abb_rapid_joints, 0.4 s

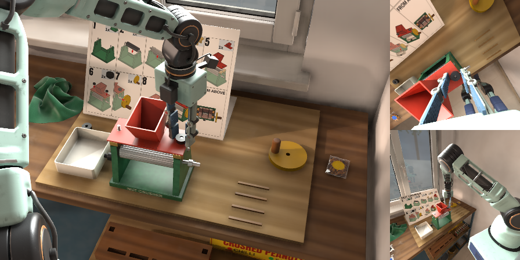R joints -45 55 -53 96 51 57 159, 550 85 181, 0 0 -100, -9 -100 0, 34. Torso joints 450. Base. Camera -101 -344 948, 61 37 -70, 52 -85 0
MoveAbsJ [-44.9,54.9,-52.8,95.7,51.2,56.8,158.7], vmax, fine, tool0;
g_MoveTo 34.3;
Set_torso [449.9];
Set_base [0.0,0.0,0.0];

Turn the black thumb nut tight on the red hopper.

MoveAbsJ [-40.2,50.7,-44.6,95.8,43.5,52.6,123.7], vmax, fine, tool0;
Set_base [0.0,-0.1,0.0];
